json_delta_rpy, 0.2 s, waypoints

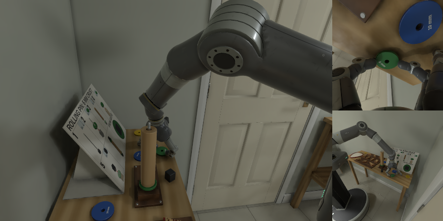R 700 38 16, 9 -28 -96, 99 15 5, 47, tips 0 -37 160, 30 110 168, 0 33 160, -30 110 169. Camera 192 526 526, 65 -64 -41, -69 -73 5

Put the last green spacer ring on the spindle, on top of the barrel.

{"arm": {"position": {"x": -1.5, "y": 2.4, "z": 13.9}, "rotation": {"roll": -0.1, "pitch": 0.0, "yaw": 0.0}, "grip": 0.21, "thumb": {"thumb_x": 0.0, "thumb_y": 2.8, "thumb_z": -1.2}, "index": {"index_x": 0.0, "index_y": -6.0, "index_z": 4.0}, "middle": {"middle_x": 0.0, "middle_y": -5.1, "middle_z": -1.8}, "ring": {"ring_x": 0.0, "ring_y": -5.0, "ring_z": 3.0}}}
